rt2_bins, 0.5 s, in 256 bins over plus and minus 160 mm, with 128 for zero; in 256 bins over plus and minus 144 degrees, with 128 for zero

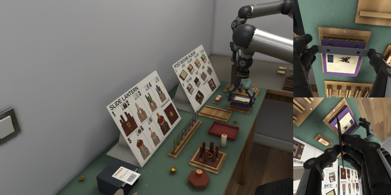R 502 -142 207, -23 44 -87, -77 46 44, 0, tips 0 -10 145, 23 7 147, 0 7 147, -23 7 147. L 439 7 57, -2 -1 -100, 100 0 -2, 97, tips 0 60 146, 23 -64 147, 0 -54 148, -23 -64 147. Base. Camera 213 1349 785, 47 -75 -47, -86 -51 -5

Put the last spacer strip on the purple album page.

0 128 128 128 128 128 128 255 128 128 128 128 128 128 128 128 128 128 128 128 128 128 115 128 128 128 90 128 128 128 128 128 128 128 128 128 128 128 128 128 128 128
